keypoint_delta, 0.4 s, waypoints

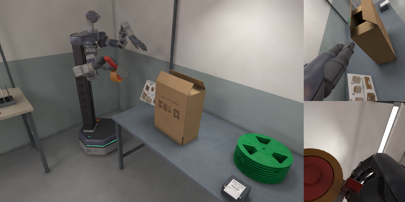R -254 394 1263, 96 17 -25, 29 -69 67, 16, tips 15 29 124, 21 61 125, 4 61 125, -13 60 122, -29 60 109. L -137 395 1710, 3 100 -2, -85 3 53, 30, tips 55 -104 74, 26 -143 96, 4 -154 102, -18 -145 97, -40 -122 85. Base. Camera 996, 1 46 89, 100 -2 0

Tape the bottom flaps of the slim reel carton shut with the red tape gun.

R498500497504490511495510491t504531488i499487495m500495498r501493498l500500500 L498500497504500498496500503t501499500i500500500m500500500r500500500l500500501 B487457523
